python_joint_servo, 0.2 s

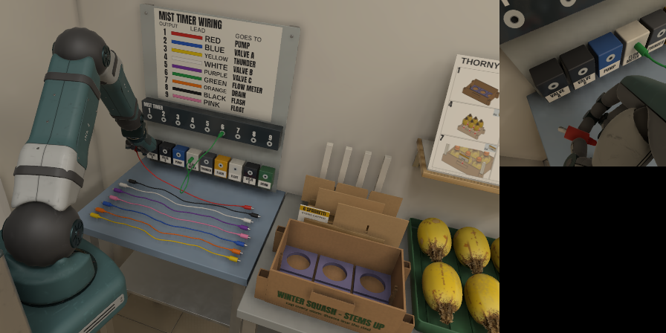R joints -30 42 98 7 84, 601 357 127, 3 71 -70, 74 -49 -46, 2, tips 18 35 106, 19 57 108, 7 45 63. Torso joints 705. Camera -190 -500 779, 76 39 -52, 50 -86 9
arm.servo_j([-0.529, 0.730, 1.716, 0.122, 1.473])
arm.gripper.move(0.002)
arm.move_thumb(0.018, 0.035, 0.106)
arm.move_index(0.019, 0.057, 0.108)
arm.move_middle(0.007, 0.045, 0.063)
torso.move(0.705)

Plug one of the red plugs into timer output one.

arm.servo_j([-0.539, 0.672, 1.721, 0.219, 1.628])
arm.gripper.move(0.000)
arm.move_thumb(0.018, 0.042, 0.103)
arm.move_index(0.020, 0.049, 0.104)
